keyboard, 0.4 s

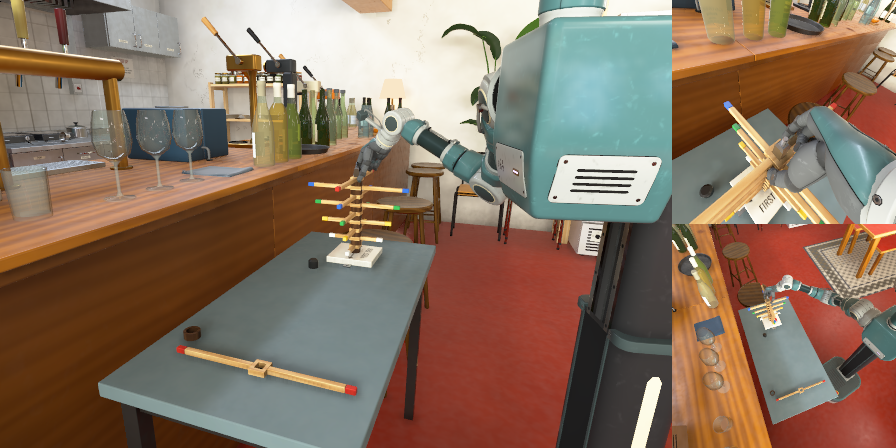R 71 212 1288, -40 92 -4, -15 -2 99, 33, tips 15 14 124, 15 79 126, 6 45 70, -10 41 61, -21 39 55. Base. Camera 1215, 0 28 96, 100 -1 0

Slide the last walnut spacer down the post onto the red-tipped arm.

> d22 r26 w2 x3 thumb 0 1 0 index 0 -3 0 middle 0 0 2 ring 0 0 3 little 0 0 3
